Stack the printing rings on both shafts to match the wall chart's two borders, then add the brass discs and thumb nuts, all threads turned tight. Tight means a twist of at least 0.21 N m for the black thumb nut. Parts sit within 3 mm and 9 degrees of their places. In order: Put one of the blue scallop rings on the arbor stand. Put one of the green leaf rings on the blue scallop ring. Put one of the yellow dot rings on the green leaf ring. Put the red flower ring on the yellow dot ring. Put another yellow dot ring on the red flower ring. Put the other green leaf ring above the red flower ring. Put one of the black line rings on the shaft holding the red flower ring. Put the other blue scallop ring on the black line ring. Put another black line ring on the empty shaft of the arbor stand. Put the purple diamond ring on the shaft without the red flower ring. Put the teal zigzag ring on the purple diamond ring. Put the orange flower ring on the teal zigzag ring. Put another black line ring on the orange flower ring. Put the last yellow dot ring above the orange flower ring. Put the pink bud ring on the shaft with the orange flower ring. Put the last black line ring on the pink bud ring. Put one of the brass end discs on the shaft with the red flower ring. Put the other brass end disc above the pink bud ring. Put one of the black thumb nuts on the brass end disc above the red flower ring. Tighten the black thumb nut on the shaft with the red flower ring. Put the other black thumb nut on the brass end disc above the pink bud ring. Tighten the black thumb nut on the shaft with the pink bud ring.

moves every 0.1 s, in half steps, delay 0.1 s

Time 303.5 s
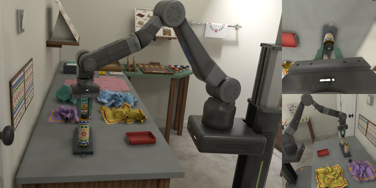C516 R450609525500600500409500457031e528500537

R503498501500538500500
R503498501500524500500
R503498501500518500504
R503498501500520500500
R503498501500494500500
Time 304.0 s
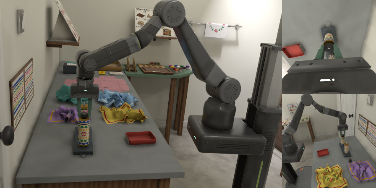C516 R450609525500600500401500485030e528500537

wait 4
R503498501500500500490
hold
R503498501500502500500
R503498501500506500500
R503498501500510500500
